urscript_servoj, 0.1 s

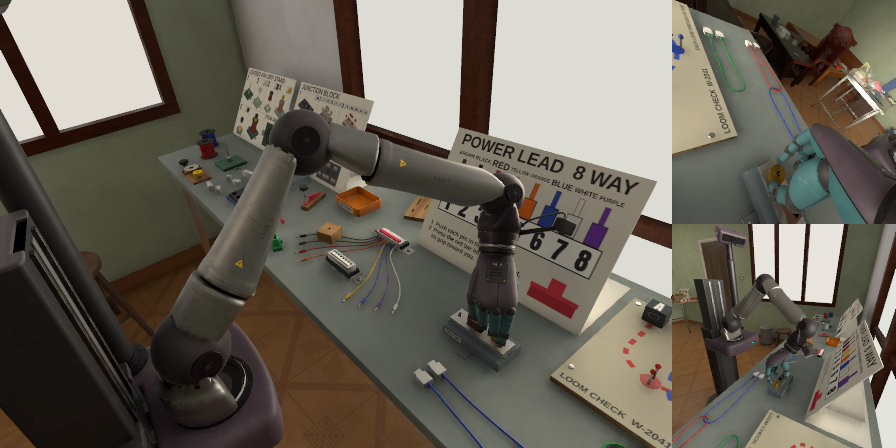R joints -9 47 -33 74 -8 83 124, 527 -187 63, 1 -2 -100, -77 -64 0, 18, tips 15 24 124, 15 70 125, 7 43 74, -10 40 66, -22 39 60. Torso joints 543. Base. Camera 70 -522 650, 38 75 -53, 85 -51 -12
servoj([-0.1551, 0.8261, -0.5724, 1.2992, -0.1398, 1.4514, 2.1690])
rq_move(207)
set_thumb([0.015, 0.024, 0.124])
set_index([0.015, 0.070, 0.125])
set_middle([0.007, 0.043, 0.074])
set_ring([-0.010, 0.040, 0.066])
set_little([-0.022, 0.039, 0.060])
set_torso([0.543])
set_base([0.000, 0.000, 0.0000])

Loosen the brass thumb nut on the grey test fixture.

servoj([-0.0090, 0.9833, -0.6022, 1.0423, 0.1803, 1.8019, 2.5894])
set_middle([0.006, 0.043, 0.074])
set_ring([-0.010, 0.040, 0.065])
set_little([-0.021, 0.039, 0.060])
set_base([0.000, 0.000, 0.0001])
